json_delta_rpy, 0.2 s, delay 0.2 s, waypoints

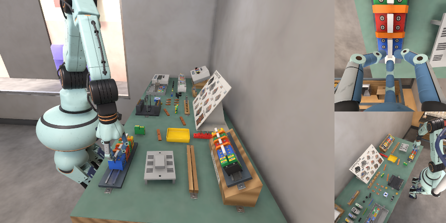R 217 -358 909, 0 0 -100, 78 -62 0, 17, tips 0 -18 146, 15 8 146, -13 7 146. Base. Camera 369 -856 1328, 8 90 -44, 100 -8 1

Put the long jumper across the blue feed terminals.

{"arm": {"position": {"x": 0.9, "y": 6.4, "z": 8.3}, "rotation": {"roll": -0.3, "pitch": -0.1, "yaw": -0.4}, "grip": 0.14, "thumb": {"thumb_x": 0.0, "thumb_y": 0.1, "thumb_z": -0.3}, "index": {"index_x": 1.2, "index_y": 1.1, "index_z": 0.0}, "middle": {"middle_x": -2.6, "middle_y": 2.3, "middle_z": 1.0}}, "base": {"forward": 0.0, "left": -0.3, "turn_left": 0.0}}
